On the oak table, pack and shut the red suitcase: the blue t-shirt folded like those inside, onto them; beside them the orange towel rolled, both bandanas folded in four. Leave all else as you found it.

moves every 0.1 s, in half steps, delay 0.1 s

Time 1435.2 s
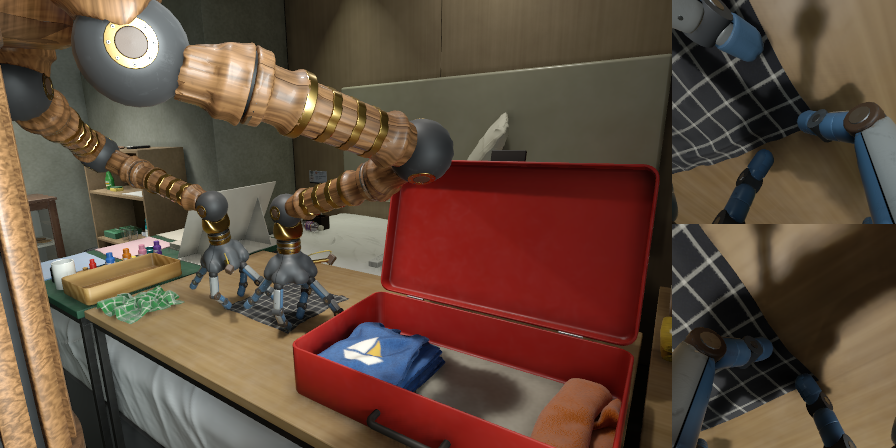C514 R466619501500600500456500410041t500471678i646500657m500531679r356500660e531511430 L420618538508598517456519412043t500533680i646500657m500470679r354500658e326512566

R500504498500494500500t500503499i497500503m500495498r499500499 L502504496498514500500
R500502498500494500500t500504498i494500505m500491497r504500503 L502502496498514500500t500505502
R498502500500494500500i492500506m500493498r506500505 L502504496498514502500t500504502
R498500500502494500500t500501500i492500506m500497499r505500504 L502504496496514504500
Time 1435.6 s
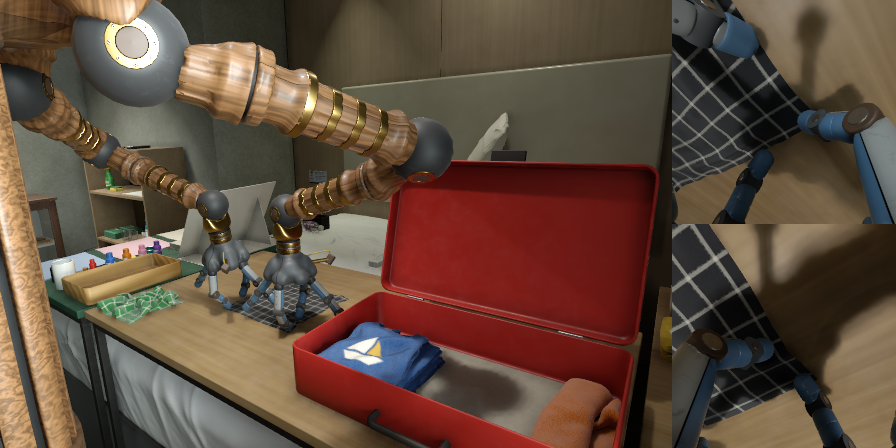C514 R466620502500600500460500408032t500474677i642500661m500525677r361500664e531511431 L421618538509599514447516417043t500533680i646500657m500470679r354500658e327509567

R500500498502494500500t500495502i506500496m500506502r494500495 L502502496496514504500t500503501
R500500498500494500500t500494503 L502502496496514502500
R498500500500494500500t500494503 L502504496496514502500t500502501
R498502500500494500500t500495503m500504502r495500496 L502504496496512504500t500501501
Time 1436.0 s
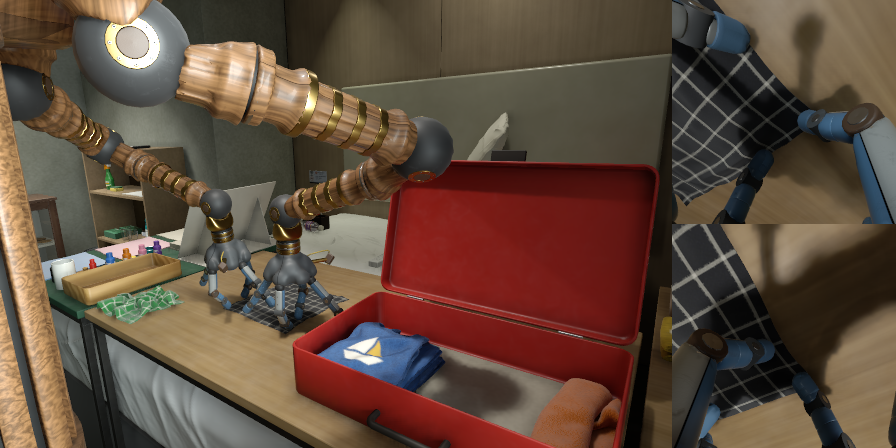C514 R465619502500600500464500407036t500472678i645500659m500527678r360500663e531510431 L422618538507599509438512422043t500533680i646500657m500470679r354500658e329507568

R498502498500494500500t500495502i502500498r495500496 L502502498494508506500t500501501
R498502498500494500500r495500496 L502502500494506508500t500501500
R498502500500494500500m500503501 L502504500494504508500t500501500
Rt500496502 L502504500494500506500t500500499
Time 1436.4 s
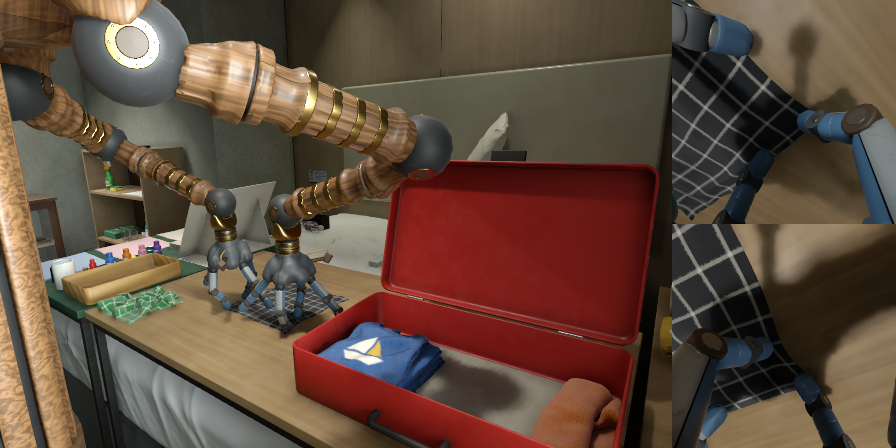C514 R465619502500600501468501405039t500471679i644500659m500529678r355500659e531510431 L422618537503600504433505426042t500532680i646500657m500470679r354500658e332505569

R500502498500498500500t500496502 L500502500494500504500t500499500
R498502498500498500500 Lt500499500
Rm500503502 Lt500499500
Rt500496501
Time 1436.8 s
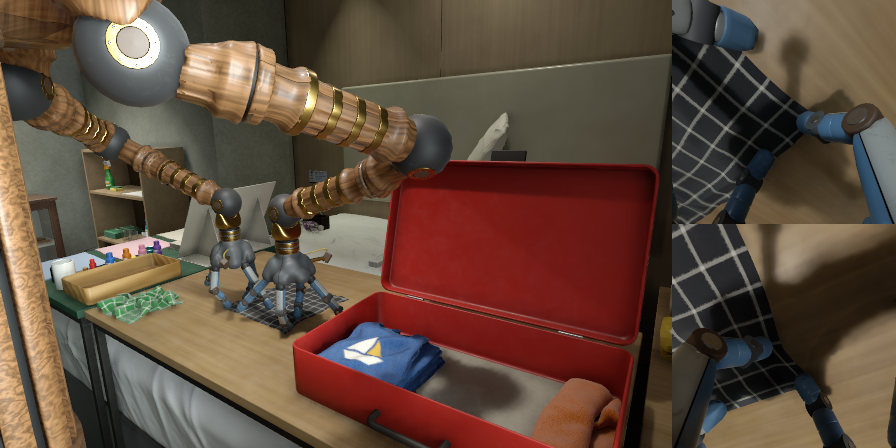C514 R465619502500600501470501405040t500470679i644500659m500529679r354500658e531509432 L422619538500600501433501426041t500531679i646500657m500470679r354500658e333505569

hold
Rm499503501 Lt500499500
hold
Rm499504501 L500502498
L500504498
L500506498
Rt500498501m499504502
Lt500501500
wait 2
Lm501499500
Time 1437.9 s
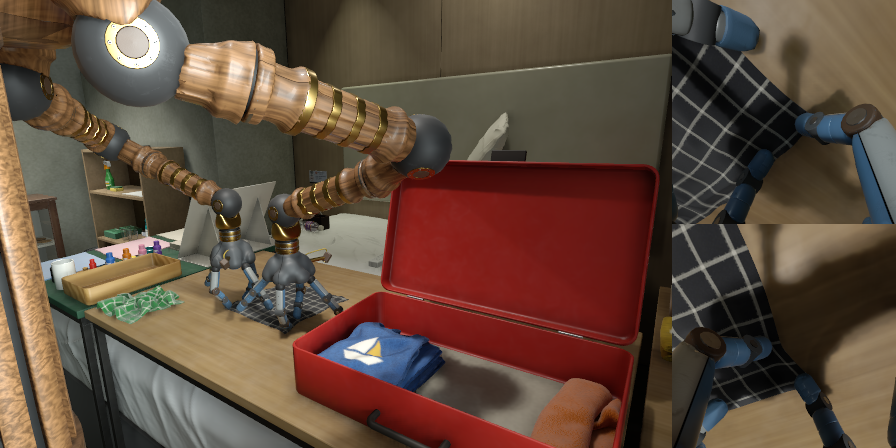C514 R465619502500600500470500405041t500469679i644500659m500530679r354500658e531509432 L422619538500600501433501426039t500529678i646500657m500471679r354500658e333505569

R500504498t500505501i502500498m500496501 Lt500496500m500504500
Rt500505500m500496500 L500504498
R500502498t500506500m500495500
Rt500506500m500495500 Lt500497501m500504501
Rt500505500m500495500 Lt500497501m500504501
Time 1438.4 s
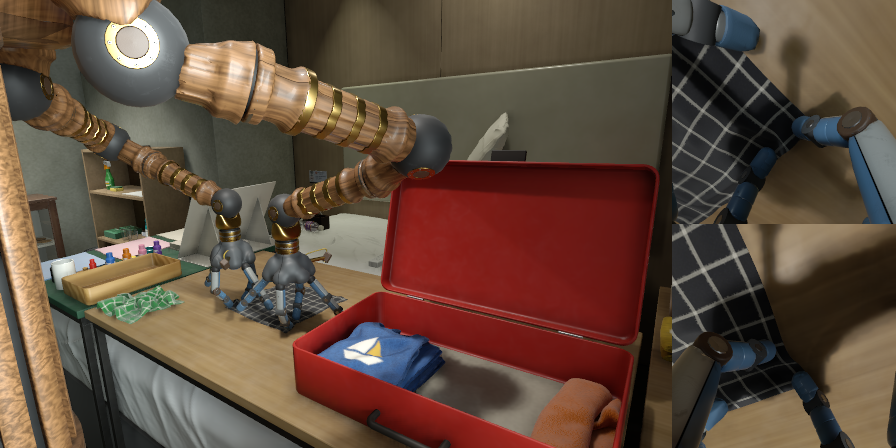C514 R465619502500600501470501405027t500477679i643500660m500524679r354500658e531509432 L422619538500600501433501426029t500524678i646500657m500476678r354500658e333505569

Rt500505500m500495500 Lt500497501m500504501
R500504498t500505500m500495500 Lt500496500m500505500
Rt500505500m500496500 Lt500496500m500505500
R500502498t500505500m500496500 Lt500496500m500505500
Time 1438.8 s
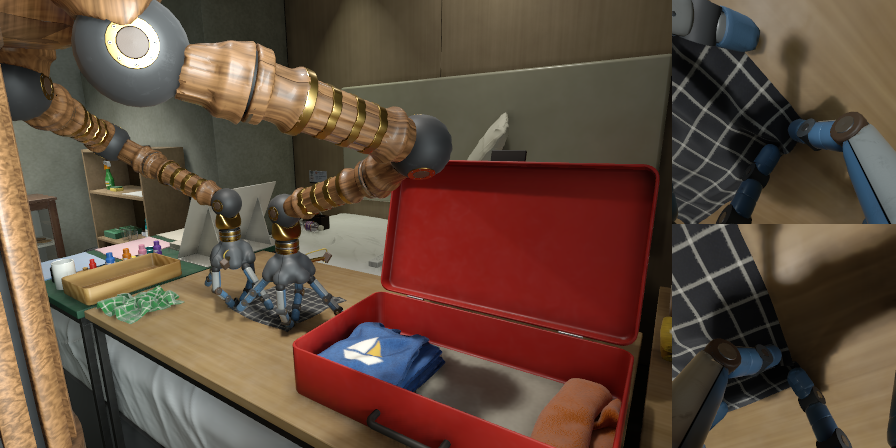C514 R465619502500600501470501405014t500484679i643500660m500517678r354500658e531510432 L422619538501600501433501426016t500518678i646500657m500482678r354500658e333505569

Rt500504500m500496500 Lt500497501m500504501
Rt500504500m500496500 Lt500497501m500504501
Rt500504500m500496500 Lt500497501m500504501
R500504498t500504501m500496501 Lt500496500m500504500
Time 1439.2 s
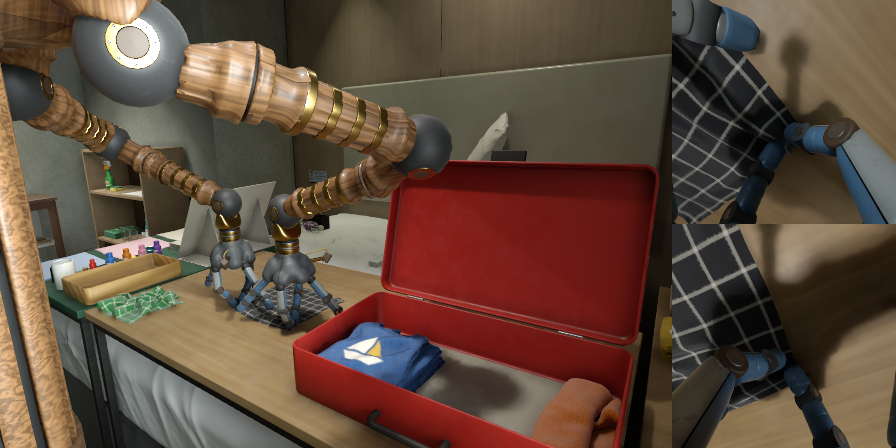C514 R465619502500600501470501405003t500490678i643500660m500512678r354500658e531510432 L422619538501600501433501426004t500513678i646500657m500489679r354500658e333505569

Rt500504501m500496501 Lt500496500m500505500
Rt500501500m500499500 Lt500496500m500505501
R500504498t500508495i501500499m500489494r503500503 Lt500499500m500501500
Rt500515491i497500502m500480488r507500506 Lt500492496i497500503m500510494r503500502
